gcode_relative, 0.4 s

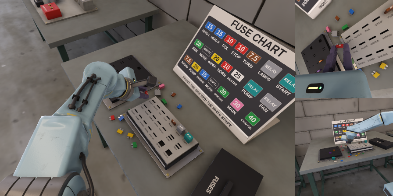R 487 410 88, 71 -6 -70, -32 -92 -24, 18. Base. Camera 253 67 585, 37 51 -78, 82 -57 2

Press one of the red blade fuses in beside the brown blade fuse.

G91 G1 X20.3 Y-68.4 Z-11.2 A-16.5 B-11.7 C16.2 S9.7
